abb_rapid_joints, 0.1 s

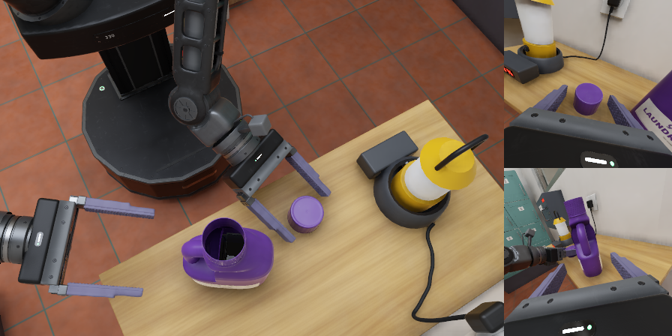R joints 9 39 -21 96 -97 -70 42, 636 -191 102, 52 81 -25, 84 -55 -3, 100. L joints -31 56 -9 100 65 -54 -39, 691 69 27, 84 33 -44, 37 -93 0, 92. Torso joints 535. Camera 793 -115 687, -30 20 -93, 49 87 3
T_ROB_R: MoveAbsJ [9.3,38.6,-21.2,96.0,-96.9,-70.4,42.1], vmax, fine, tool0;
T_ROB_R: g_MoveTo 100.3;
T_ROB_L: MoveAbsJ [-30.5,55.7,-8.8,100.2,64.5,-54.0,-38.6], vmax, fine, tool0;
T_ROB_L: g_MoveTo 91.8;
Set_torso [535.1];

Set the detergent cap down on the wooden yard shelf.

T_ROB_L: MoveAbsJ [-32.9,52.2,-7.8,104.9,66.4,-56.2,-38.6], vmax, fine, tool0;
